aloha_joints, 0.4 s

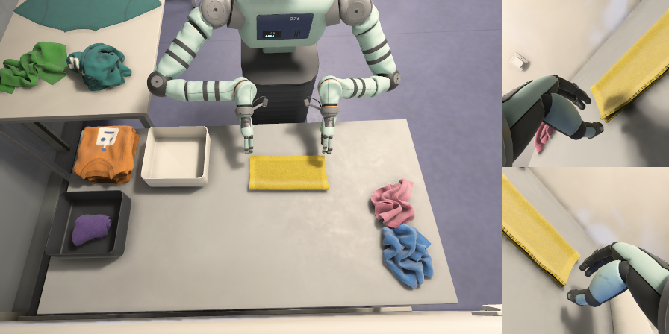R joints 58 55 -70 135 36 -108 125, 472 -132 816, 35 1 -94, 94 0 35, 35, tips 12 15 104, 18 63 105, 3 63 105. L joints 34 40 -42 133 28 -106 95, 480 138 817, 34 0 -94, -94 0 -34, 35, tips 13 -16 104, 18 -63 105, 3 -63 105. Torso joints 174. Base. Camera 1013 -107 1797, -42 -2 -91, 2 100 -3
[0.590, 0.702, -0.725, 2.318, 0.494, -1.844, 1.657, 0.43, 0.013, -0.016, 0.104, 0.018, -0.063, 0.105, 0.003, -0.063, 0.105, 1.014, 0.964, -1.223, 2.354, 0.631, -1.888, 2.187, 0.44, 0.012, 0.015, 0.104, 0.018, 0.063, 0.105, 0.003, 0.063, 0.105, 0.174, 0.000, 0.000, 0.000]

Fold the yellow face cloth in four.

[0.600, 0.692, -0.671, 2.349, 0.602, -1.924, 1.651, 0.45, 0.013, -0.016, 0.104, 0.018, -0.064, 0.105, 0.003, -0.064, 0.105, 1.086, 1.040, -1.225, 2.384, 0.690, -1.777, 2.113, 0.45, 0.013, 0.015, 0.105, 0.018, 0.064, 0.105, 0.003, 0.064, 0.105, 0.175, 0.000, 0.000, 0.000]
